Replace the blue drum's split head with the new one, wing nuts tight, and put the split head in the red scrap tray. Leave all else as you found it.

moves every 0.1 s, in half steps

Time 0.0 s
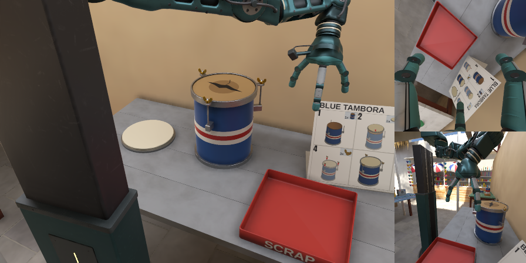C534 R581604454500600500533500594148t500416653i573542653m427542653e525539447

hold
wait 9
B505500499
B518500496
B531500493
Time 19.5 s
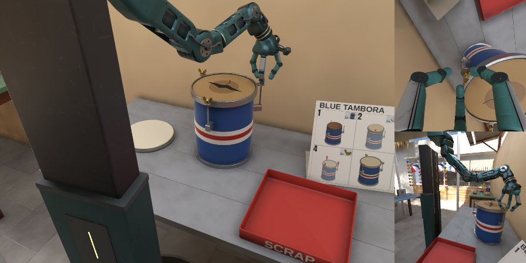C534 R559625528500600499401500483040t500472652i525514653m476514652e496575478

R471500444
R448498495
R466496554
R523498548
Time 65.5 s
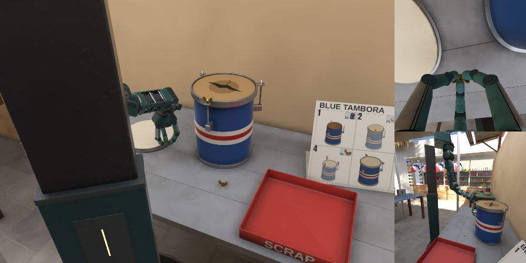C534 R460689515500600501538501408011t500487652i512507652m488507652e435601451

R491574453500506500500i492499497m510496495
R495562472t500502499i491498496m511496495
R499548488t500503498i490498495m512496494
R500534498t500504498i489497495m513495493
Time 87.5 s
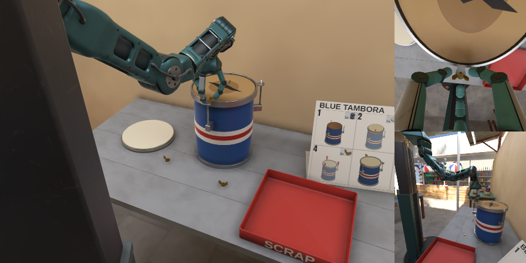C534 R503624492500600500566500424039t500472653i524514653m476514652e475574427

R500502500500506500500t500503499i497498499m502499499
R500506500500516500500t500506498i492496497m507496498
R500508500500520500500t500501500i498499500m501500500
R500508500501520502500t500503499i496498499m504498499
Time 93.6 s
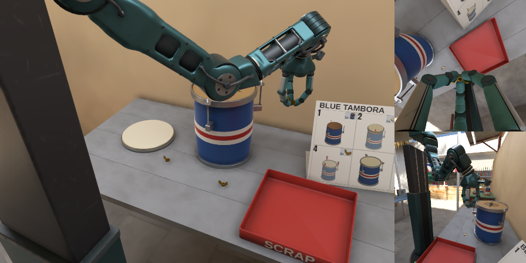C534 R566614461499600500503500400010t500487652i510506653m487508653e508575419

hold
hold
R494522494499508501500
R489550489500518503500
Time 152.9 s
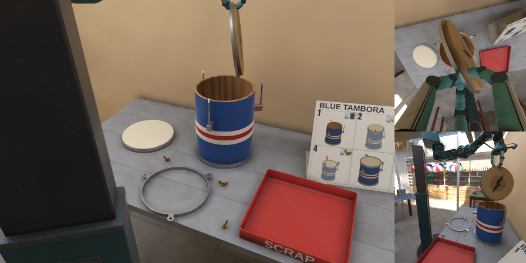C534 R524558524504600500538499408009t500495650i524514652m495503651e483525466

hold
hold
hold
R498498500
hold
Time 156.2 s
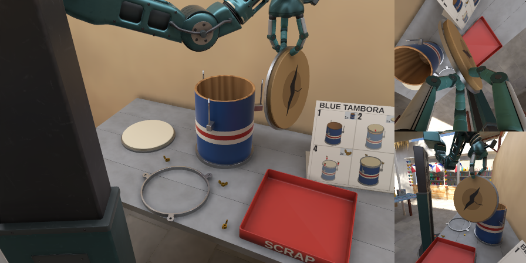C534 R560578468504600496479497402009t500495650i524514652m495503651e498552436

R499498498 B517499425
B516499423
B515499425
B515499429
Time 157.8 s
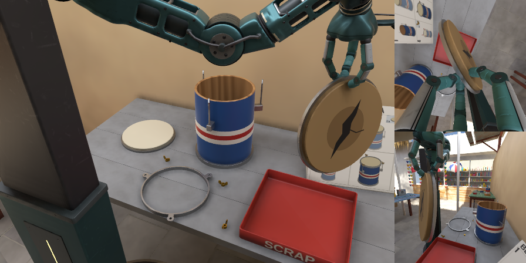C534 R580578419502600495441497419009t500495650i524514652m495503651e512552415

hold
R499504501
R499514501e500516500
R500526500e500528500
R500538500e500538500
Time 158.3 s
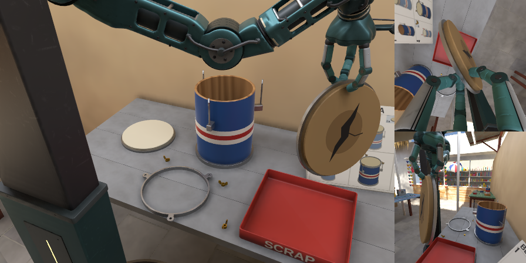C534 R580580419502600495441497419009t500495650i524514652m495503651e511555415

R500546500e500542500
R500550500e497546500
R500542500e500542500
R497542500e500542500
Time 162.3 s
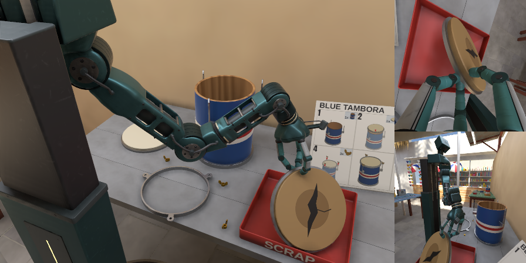C534 R568659435517590460438479424009t500494650i524514650m495503651e488631434

R479576540471500488500
R481584536471500488500
R484590530475502490500
R487588525479500492500
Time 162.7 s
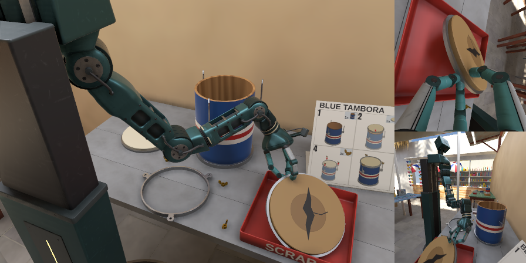C534 R565672441525578442436469430010t500494651i524514650m495503651e478637441

R489584518485500495500i459476471
R491580511490500498500
R494574508496500498500
R495568507499500499500t500529478i460477474m536479462
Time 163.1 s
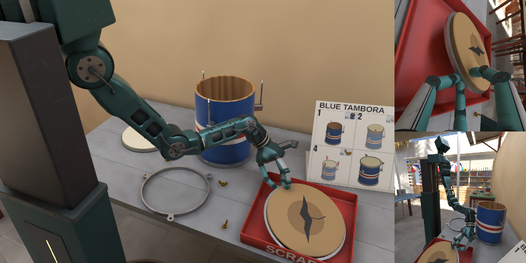C534 R563689445530565431434462435011t500494651i526515649m495503652e475638445

R495560507500502500500t500526481i463479479m533481468
R496548504504502502500t500523484i467481484m529483473
R496538501507502505500t500519487i471483488m525485478
R499524499508502503500t500517489i473485490m522487482
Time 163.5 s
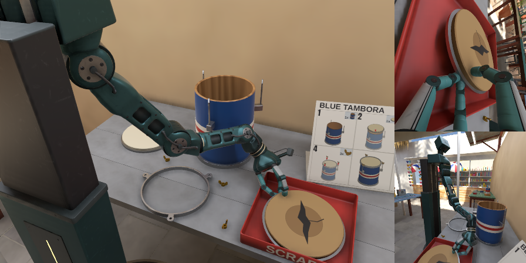C534 R562697446532561427433460437013t500493651i528516650m495503652e476636448

Rt500518488i471483488m523487480
Rt500519488i470483487m524486480
Rt500520487i469482486m525486479
R496510498510502505500t500516491i476486491m520488485
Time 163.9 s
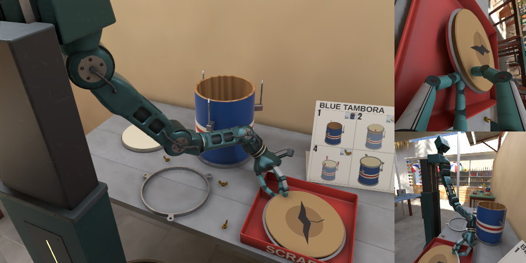C534 R563697446532561428433461437014t500493652i528516651m495503652e477636448

R496510498518502508500t500505497i491495498m507496495
R497510500525502510500t500499500i500500501m499500500
R499510499530502513500i500500501
R497508500535502515500i498499500
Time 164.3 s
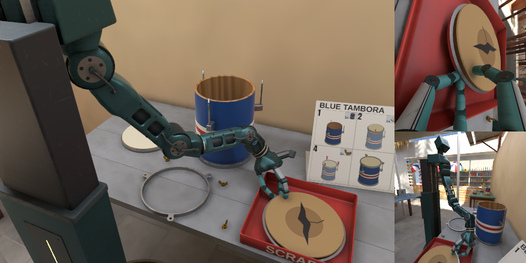C534 R562699447529569434434464434019t500491652i531518651m493504653e476637445

R497504500535502515500t500501499i497498500m501500499
R498500504532500515500t500499499i498499499m499500499
R498498507526500511500t500488500i506504500m490506499
R498494510521500508500t500486500m485508499
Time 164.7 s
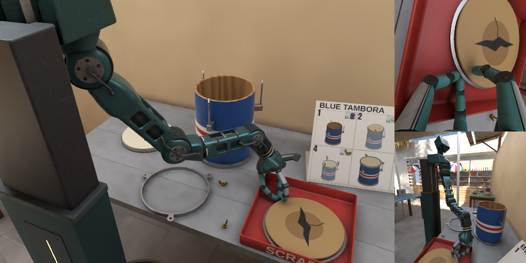C534 R561700448520585452437474427020t500490652i530518651m492504652e477638440

R498486507517500507500t500488500i504503501m488507500
R498474504510500505500i500500501m490506501
R499464499504500502500i498499501
R500460497i497498500m498501500
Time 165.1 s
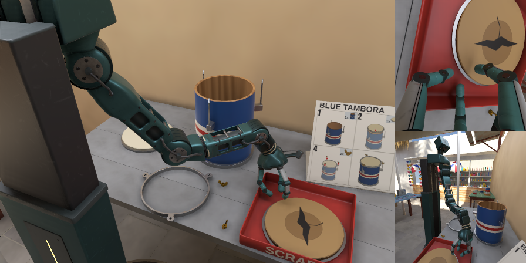C534 R561695449517590461439479424044t500476652i535520652m478513652e477638439

R500474497i497498500m501500500
R500490500i496498500
Ri496498500
Ri496498500
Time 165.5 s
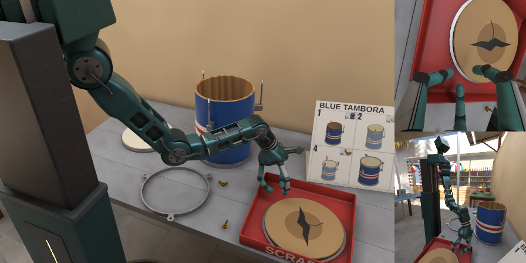C534 R561691449517590461438479424041t500475652i531518652m478513652e477638439

Ri496498500
Ri496497500
R501500499i495497500
Ri495497500
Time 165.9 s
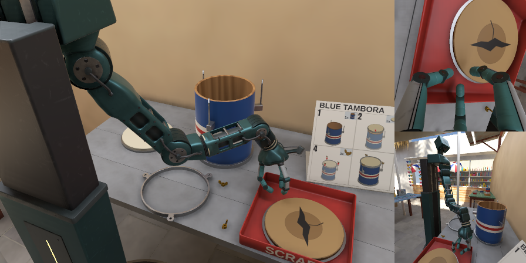C534 R561692449517590461438479424037t500475652i526515652m478512652e477638439

Ri496498500
Ri497498500
Rt500500501
hold
R500488500
R500466500
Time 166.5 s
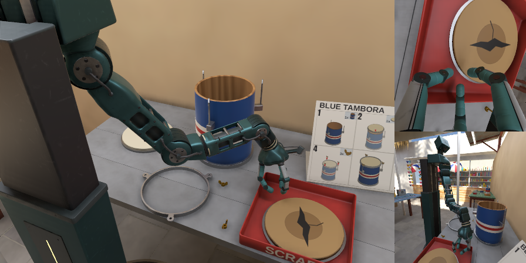C534 R561691449517590461438479424033t500475653i522513652m478512652e477638439

R507438505t500499500i501500500m499501500
R516412512500498497500
R524398527500494494500t500497500i502501500m497501500
R529398541500492494500i502501500
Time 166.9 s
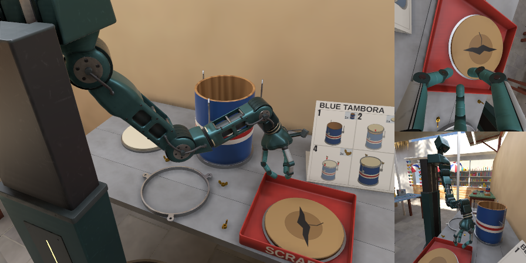C534 R564674452520590462440481423036t500474653i523513652m477513652e481635440

R527400551500490494500t500496500i503502500m497502500
R522402558502488493500
R516404563502486493500t500496500i504502500m496502500
R509404570500484494500
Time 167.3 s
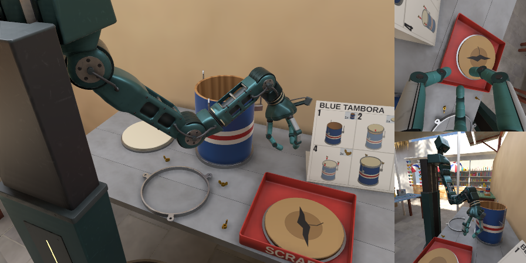C534 R569652464528589465446484417043t500470653i526515652m474515652e489627447

R500408572499482496500t500496500i504502500m496502500
R493414576500480497500
R486418580503478497500t500496500i504502500m496502500
R478422584501478499500
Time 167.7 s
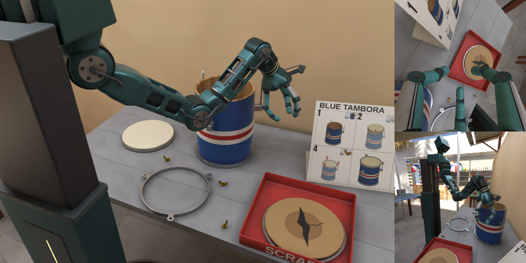C534 R568633481535589470458486410052t500466653i529517653m470517652e493618457

R471428585500478500500t500496500i504502500m496502500
R464434589500476500500t500496500i503502500
R457440590500472500500t500496500i504502500m497502500
R451446589500472500500t500496500i503502500m497502500
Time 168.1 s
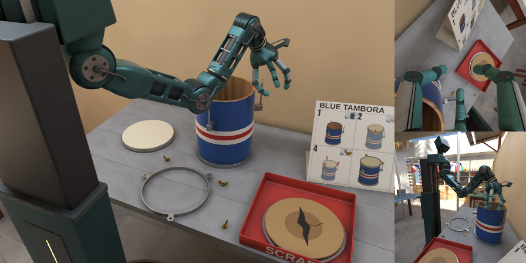C534 R561619500541588477475486404061t500461653i534519653m467519652e493610468

R445452589500472503500t500496500i504502500m496502500
R438458590500470503500t500496500i504502500m496502500
R434464588498470504500t500496500i504502500m496502500
R430472587498470504500t500496500i504502500m496502500
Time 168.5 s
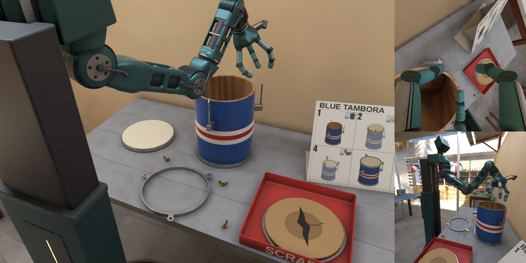C534 R548610519543589485497485401071t500456653i538522653m462522652e489603478

R426478585500470506500t500496500i504502500m496502500
R420486582498470507500t500496500i504502500m496502500
R418494579498470507500t500496500i504502500m496502500
R413502577497468508500t500496500i504502500m496502500
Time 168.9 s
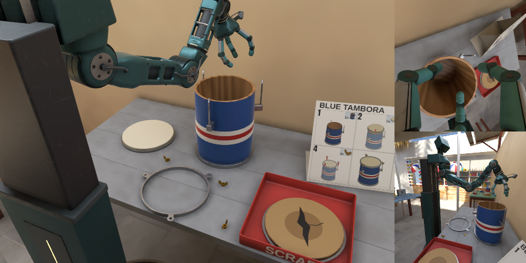C534 R531606537542591493520484403081t500451653i542524653m458524652e482599487

R409512573497470508500t500496500i504502500m496502500
R408520568498472510500t500495500i504502500m496503500
R409530563497474511500i504502500m496502500
R409538557495474512500t500495500i504503500m495503500
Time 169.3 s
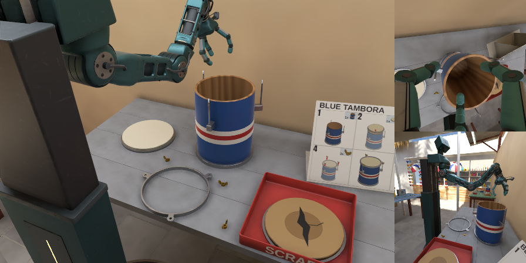C534 R511611552537593499541483410091t500446653i546527653m454527652e473598494

R408548550496476514500t500496500i504502500
R411556545496480514500t500495500i504503500m496503500
R414566536495484515500t500496500i504502500m496502500
R418574528496486517500t500495500i504503500m496502500
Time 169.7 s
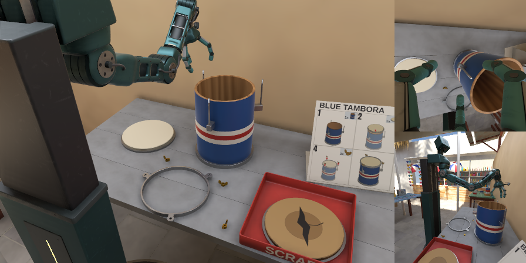C534 R494621561528596500554484418101t500441653i550529653m449529653e465601497

R422582518496490517500t500496500i504502500m496502500
R428588513493494517500t500496500i504502500m496502500
R435594505493496517500t500497500i503502500m497502500
R441598497493500517500t500496500i504502500m496502500
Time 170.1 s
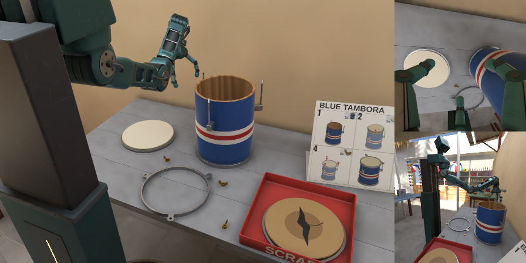C534 R477639565516599497561488422111t500436653i555532653m445532653e458608495

R445602487493504517500
R453604480493508517500t500496500i504502500m496502500
R460604474493510517500i503502500m497502500
R464604468492512515500t500496500i504502500m496502500
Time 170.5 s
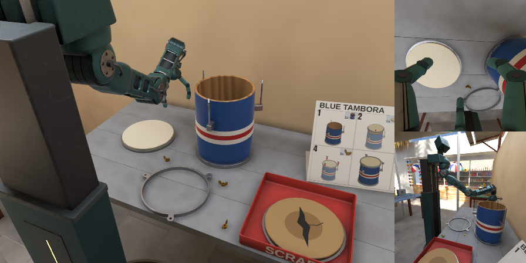C534 R466661561504600492560491420120t500432653i559534653m441534653e454617490

R471600464491514514500t500496500i503502500m497502500
R477588465492514512500
R485570468495514510500t500498499i502501499m498501499
R490550477497510505500
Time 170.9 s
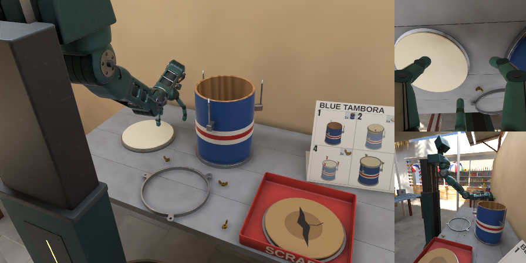C534 R459683553492599485551491415128t500427653i562536653m438536653e453625484

R495530486497506503500m499501500
R497514494
hold
hold
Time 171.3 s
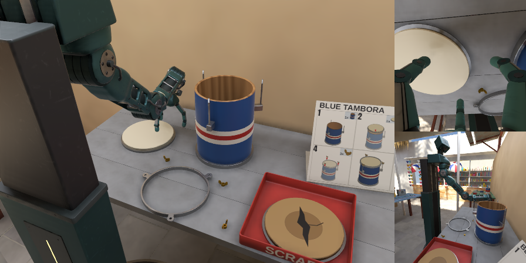C534 R458687551491598484549490413130t500427652i563536652m436537653e452626482

R500498500
B504500505
B517500519
B533501537
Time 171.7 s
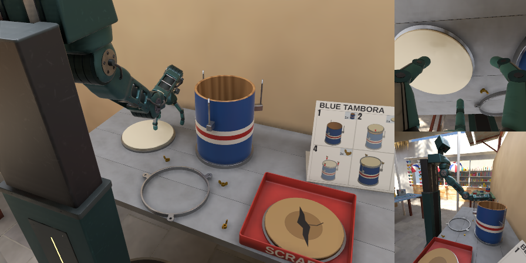C534 R455686555492598485552491415130t500427652i563536652m436537653e452626485

R501506507 B544502550
R500508510 B545502550
R498504504500500500500 B537501540
B520501522
